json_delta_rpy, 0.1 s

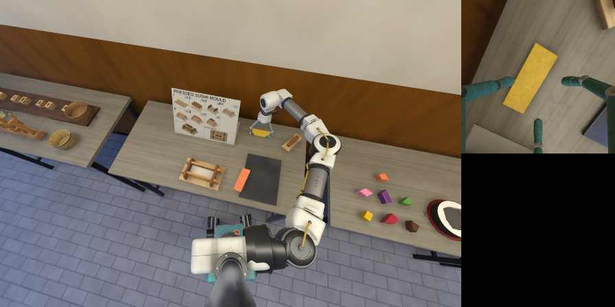R 683 -233 54, -1 0 -100, -96 28 1, 88, tips 0 -51 199, 43 25 199, -44 25 199. Base. Camera 81 -11 1020, 43 -2 -90, -5 -100 0

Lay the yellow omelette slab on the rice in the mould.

{"arm": {"grip": 0.51}}
